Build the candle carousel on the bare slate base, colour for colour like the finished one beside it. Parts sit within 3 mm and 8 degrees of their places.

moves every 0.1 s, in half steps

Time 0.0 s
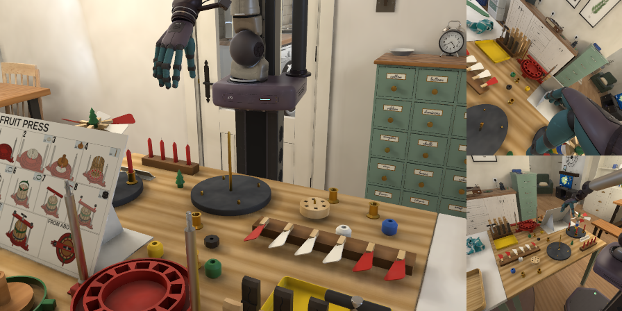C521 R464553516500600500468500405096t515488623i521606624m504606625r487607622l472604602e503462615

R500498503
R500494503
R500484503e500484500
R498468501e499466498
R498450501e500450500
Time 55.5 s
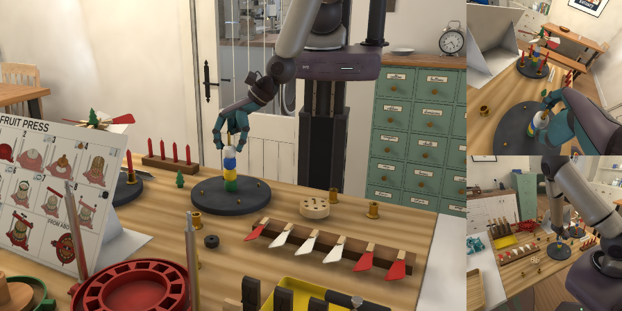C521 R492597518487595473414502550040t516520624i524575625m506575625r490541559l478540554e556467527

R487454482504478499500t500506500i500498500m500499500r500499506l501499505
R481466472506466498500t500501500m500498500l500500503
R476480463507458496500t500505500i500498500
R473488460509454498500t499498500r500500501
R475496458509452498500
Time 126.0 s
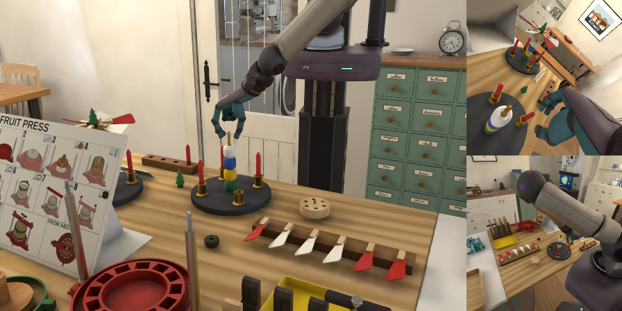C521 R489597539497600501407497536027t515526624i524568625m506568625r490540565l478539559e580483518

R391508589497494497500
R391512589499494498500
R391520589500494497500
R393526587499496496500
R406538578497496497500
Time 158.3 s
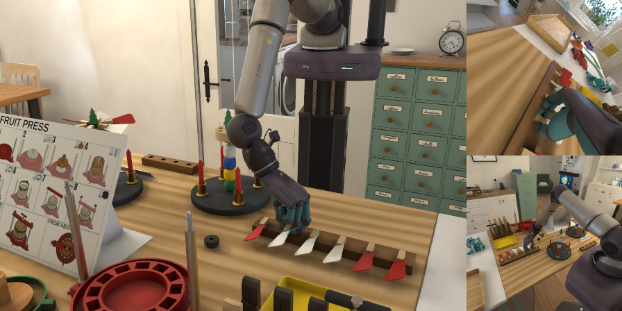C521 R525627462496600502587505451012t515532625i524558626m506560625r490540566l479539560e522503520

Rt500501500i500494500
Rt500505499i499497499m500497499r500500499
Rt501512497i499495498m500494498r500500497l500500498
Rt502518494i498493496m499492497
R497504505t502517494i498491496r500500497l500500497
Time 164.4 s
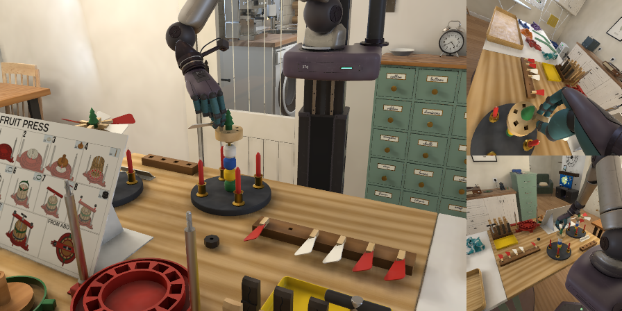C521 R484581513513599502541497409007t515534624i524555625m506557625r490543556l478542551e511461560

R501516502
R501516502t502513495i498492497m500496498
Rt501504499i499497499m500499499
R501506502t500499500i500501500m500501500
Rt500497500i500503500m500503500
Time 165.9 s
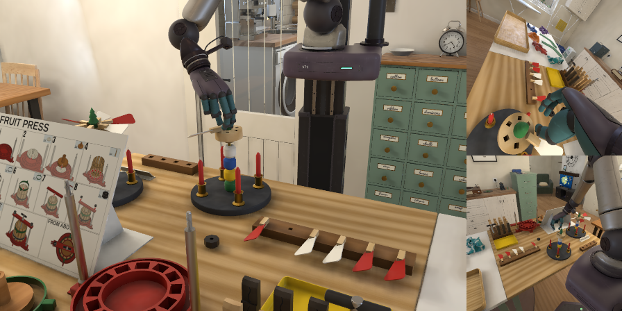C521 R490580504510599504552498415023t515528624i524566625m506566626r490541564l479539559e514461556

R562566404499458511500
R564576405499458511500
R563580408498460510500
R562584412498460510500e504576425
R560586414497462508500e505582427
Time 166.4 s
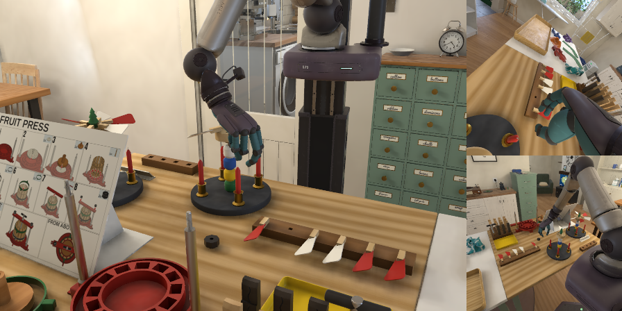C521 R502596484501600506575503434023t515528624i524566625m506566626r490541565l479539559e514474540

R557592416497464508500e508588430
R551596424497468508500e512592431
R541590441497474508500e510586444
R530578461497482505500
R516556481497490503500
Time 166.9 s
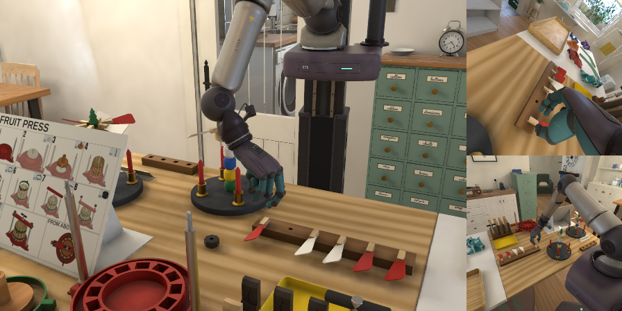C521 R511615471495600504587506451023t515528624i524566625m506566626r490541565l479539559e516492527

R508536493
R502518499
hold
hold
hold
R498510504500502500500
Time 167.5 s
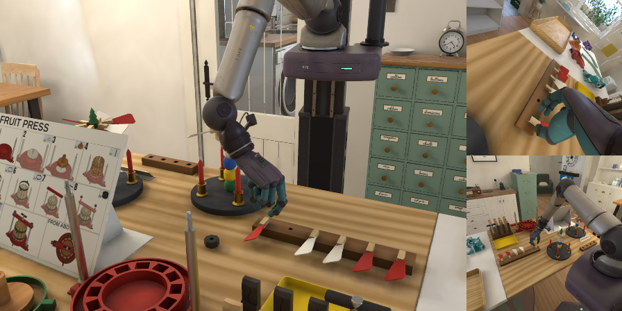C521 R512619470495600503587506452023t515528624i524566625m506566626r490541565l479539559e516496525

R498524504
R498538504
R498542501500502500500i500499500m500499500
R498536501t501505499i499497499m500497499
R498526501t500501500i500499500m500499500
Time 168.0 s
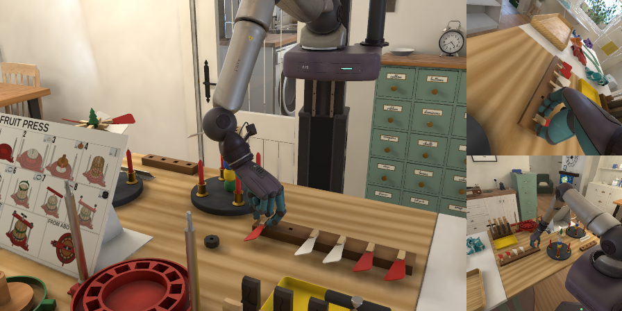C521 R511626470495600503587506450021t515528624i524565625m506565625r490541565l479539559e515502524

R500514503t501506499i499497500m500497499
Rt501511497i499495499m500495498r500500497l500500498
Rt501515495i499493498m500493497l501500497
Rt500508498i500495499m500496499
Rt501510497i500496499m500494498r500500497l501501497
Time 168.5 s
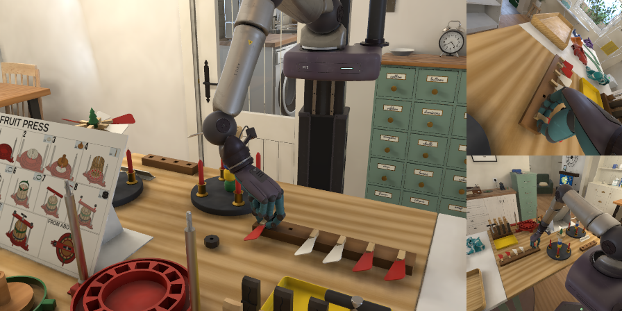C521 R511627470496600503587505450009t516536622i523560624m506561624r490541563l479539557e515504524

R500500503t501510497m499493498
R500492503t501511496r500500497l500500498
R500482503m499493497r500500497l500500498
R501468502t500512496i500496499l500500498
R501456502m500493497r500501497l500501498
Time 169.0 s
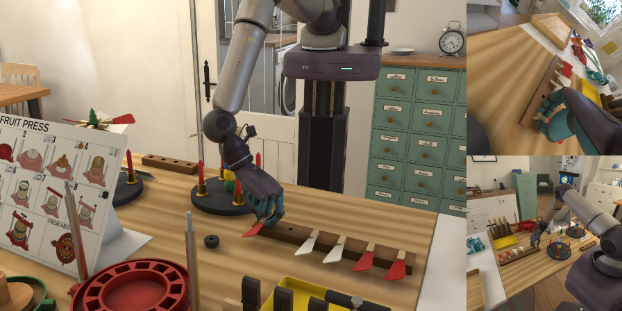C521 R511625470495600503587506450008t516536623i523560624m506560624r490541559l479540553e515501524

R500436506500498500500e506450513
R496414511500496500500e507434520
R488394523500492500500i499495499r499501499l500501499e508418530
R482382537500488500500e511410538
R473380555500480500500e510412545
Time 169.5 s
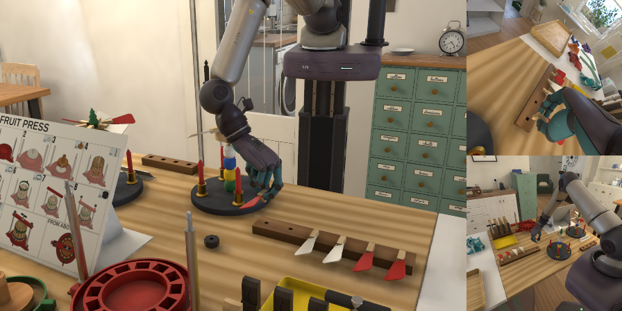C521 R510607473495600503588506454008t516537623i523560625m506560624r490542556l478541552e517487529

R467386568500474500500e508418549
R462396581500470500500e502428551
R457408590502466499500e508438543
R453416599503464500500e513448536
R451422603503462500500e515454532
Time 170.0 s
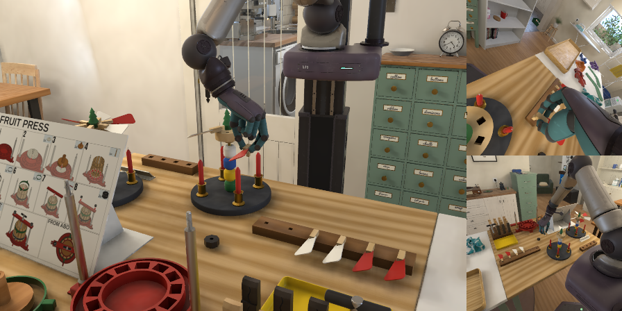C521 R501586489494600501596506474008t516537623i523560625m506560624r490542556l478541551e519471539

R453430602502462499500e518462524
R453438596502464499500e514468519
R462458578502470499500e515482508
R472476556500478500500e513492497
R485498534
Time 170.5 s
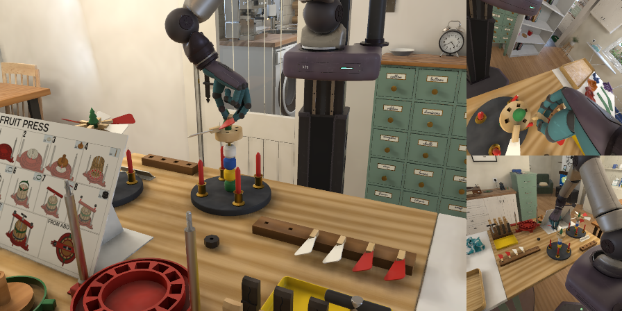C521 R492574507494600500600506497008t516537623i523560625m506560624r490542556l478541551e522464543

R493508517
R500510506501498502500
hold
hold
hold
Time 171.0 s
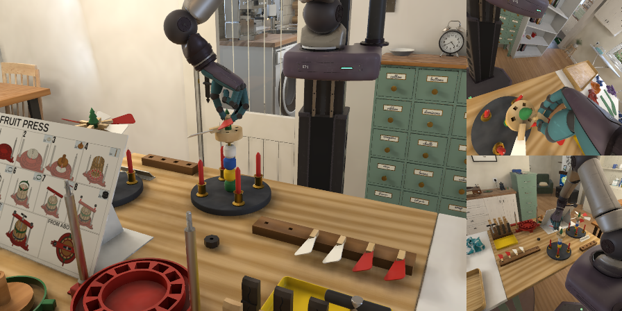C521 R491575509494600500600506500008t516537623i523560625m506560624r490542556l478541551e522465542

hold
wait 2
R497506503503500497500
R493514501507500496500
R491520502
R493522501504498499500
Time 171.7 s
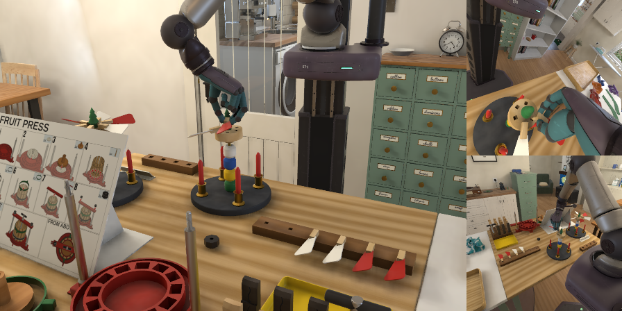C521 R490578509495600503600505500008t516537623i523560625m506560624r490542556l478541551e521468541

R498518501
R501514502
R501510502500500500500
hold
hold
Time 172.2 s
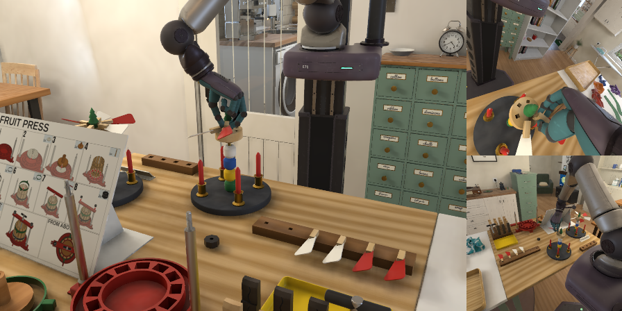C521 R490580509495600504600505501007t515537622i523560625m506559624r490542556l478541551e520470539

Ri499494498m500493498r500501499l500501499
hold
hold
hold
R503506503500498500500
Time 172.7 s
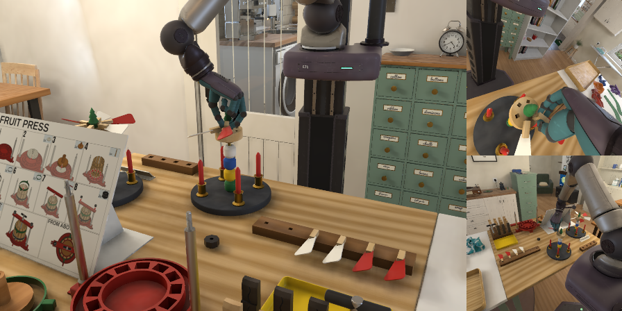C521 R490580509495600504600505501007t515537622i523560625m507559624r490543555l478542551e520470539

R503510503500494500500e507510486
R505514503500490500500e510514481
R505516503500488500500e512516477
R504512502500490500500
R504508502500492500500t501509498m499495498
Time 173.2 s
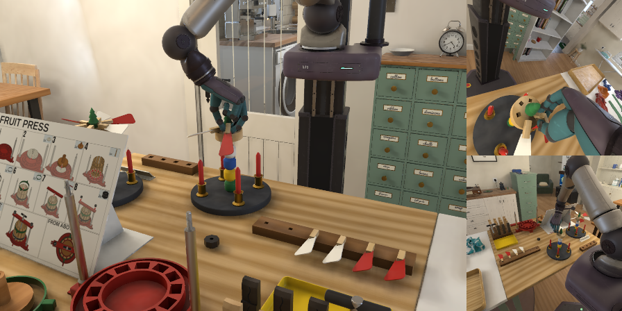C521 R491583509495600504600505507006t515537622i523559624m507559625r490543555l478542551e522472536

Rt500503499i500499499m500498499
R501504504500496500500t500499500i500502500m500501500
R500502503t500497500i500504501m500503500
Rt500497500i500504501m500504500
Ri500503500
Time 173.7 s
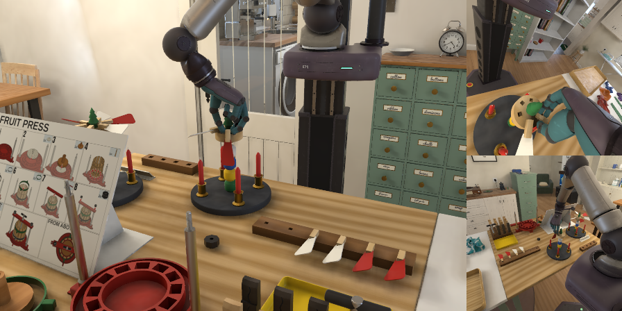C521 R491584509495600504599505510013t515534623i523562625m506562625r490543555l478542551e522473535

R501496502
R501484502i500502500
R503470500m500501500r500500501l500500501
R514454498500504500500t500497501m500502500r500498504l500498504
R532452494500508500500t500496501i500501500r500497505l501497504
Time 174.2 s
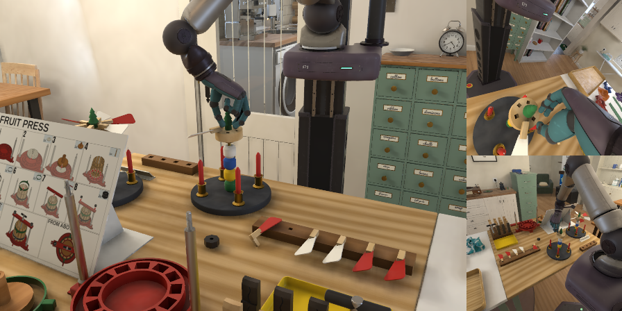C521 R492579509495600504600505509017t515532623i523564625m507565625r490542558l478541553e523470536

R565470483498514501500t500496501i500502500r500498506l501499503
R596498473498520501500i500502501l501498503
R616526466498524501500t500498501l501498503
R622542461497526500500r500500502
R617552455497528500500r500500502l500500502e535500483
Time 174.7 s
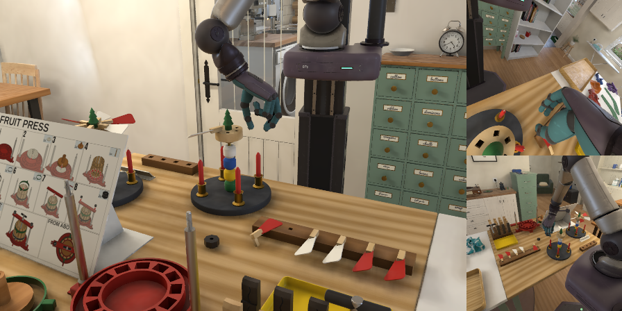C521 R513581502495600503600505493023t514528625i523566626m507565625r490540563l479538557e533464536

R610558444497528500500r500500502e527510476
R596562430497528500500r500500502
R586564415497528500500r500500502l501501501
R567564403498530501500
R552562392498530501500
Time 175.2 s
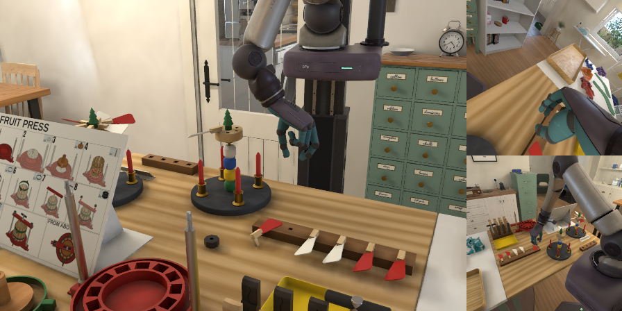C521 R531594485495600504596506472023t514528625i523566626m507565625r490540566l479539559e539469529

R535560385496528501500l500500501
R526562383496526501500
R520568385496524501500
R515574392497522500500e502594453
R512576416498518501500e497590460
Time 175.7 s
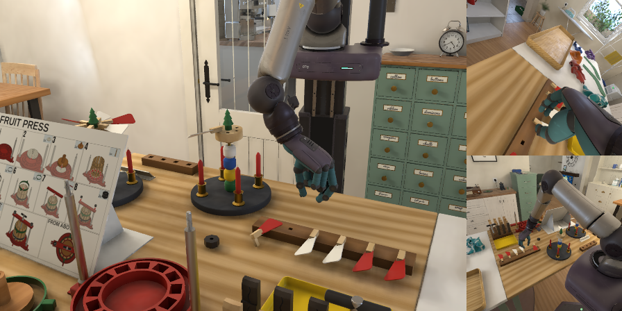C521 R537609461495600504589506455023t514528625i523566626m507565625r490540566l479539560e542486518

R506572442498512501500
R502554472
R499536490
R499518498497502500500
hold
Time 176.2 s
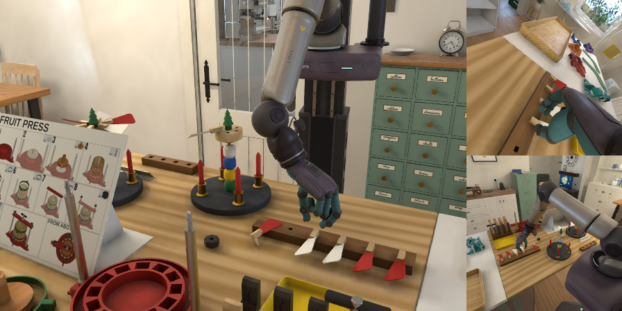C521 R538619456495600504587506452023t514528625i523566626m507565625r490540566l479539560e541497514

hold
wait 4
R497496503
hold
hold
hold
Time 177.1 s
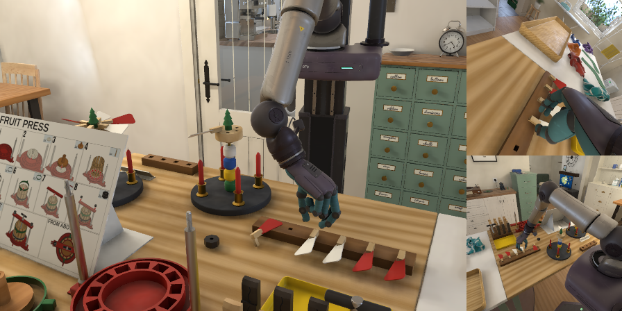C521 R538618456495600503587506451023t514528625i523566626m507565625r490540566l479539560e540497514

hold
R500512503
R498524501
R498538501
R498542501t501502499i500499499
R500538503t501507498i500497499m500498499r500500499l500500499
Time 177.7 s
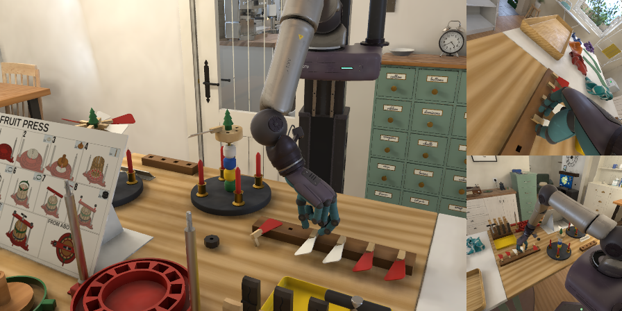C521 R537624456495600503587506451022t515528625i523566625m507565625r490540566l479539560e540502513

R500528503498500501500t500501500i501500500m500501501r500500499l501500500
Rt500505499i500498500m500498500l500500499
Rt501509498i500495499m499496499r500500497l500500498
Rt501515495i499493498m499493497l500500497
Rt500497501i500497500m500496500r500500501l500500501
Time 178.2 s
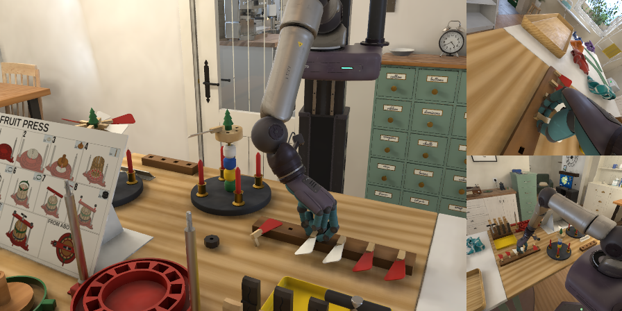C521 R537627455495600503587506451010t515536623i523561624m506562624r490540564l478539557e539504512

Ri500503501m500502501
R500502503t500501500i500501501m500499500r500500502l500500502
Rt501510497i500498499m500497498r500501498l501501498
Rt501516495i499495499m500494498r500500497
Rr500500497
